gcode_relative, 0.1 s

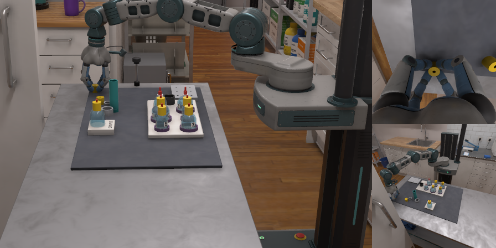R 710 -314 32, 7 -3 -100, 65 76 2, 19, tips 0 -19 156, 20 0 156, 0 19 156, -19 0 156. Camera 539 1809 743, -7 -92 -38, -100 7 2

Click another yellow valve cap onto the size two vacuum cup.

G91 G1 X0.0 Y0.0 Z0.0 A0.0 B0.0 C0.0 S4.0
